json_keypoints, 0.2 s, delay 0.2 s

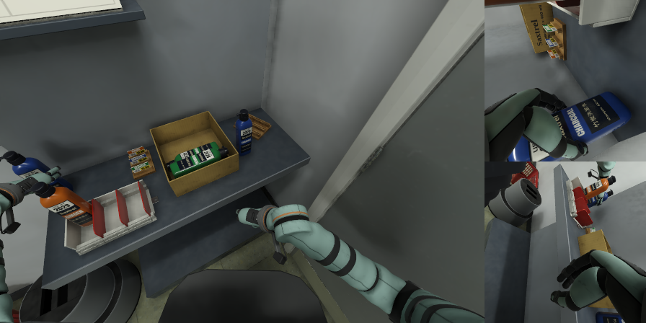R 322 -14 860, 32 -7 -94, 29 96 3, 15, tips 12 26 104, 18 53 105, 4 53 105. L 420 645 915, 53 63 -57, -76 65 1, 53, tips 14 -7 105, 18 -71 106, 3 -74 105. Base. Head 1 48. Camera 106 4 1420, 62 1 -79, 2 -100 0
{"right": {"points": [283.0, -5.7, 973.4, 316.9, -30.6, 859.7, 326.9, 2.6, 860.7], "thumb": [12.4, 25.8, 104.5], "index": [18.0, 53.4, 105.2], "middle": [3.7, 52.6, 105.5]}, "left": {"points": [356.3, 569.4, 982.9, 392.0, 668.5, 914.9, 447.4, 621.5, 914.3], "thumb": [13.6, -6.9, 104.6], "index": [17.7, -70.7, 105.6], "middle": [3.1, -73.5, 105.4]}, "base": [0.0, 0.0, 0.000], "head": [0.020, 0.834]}

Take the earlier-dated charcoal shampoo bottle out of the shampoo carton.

{"right": {"points": [282.9, -5.9, 973.5, 316.8, -30.8, 859.8, 326.8, 2.5, 860.8], "thumb": [12.6, 25.8, 104.5], "index": [18.0, 53.5, 105.1], "middle": [3.7, 52.7, 105.5]}, "left": {"points": [350.1, 562.6, 984.8, 384.0, 663.2, 916.9, 443.0, 613.1, 916.2], "thumb": [13.5, -4.3, 104.7], "index": [18.7, -71.7, 105.7], "middle": [3.0, -73.4, 105.6]}}
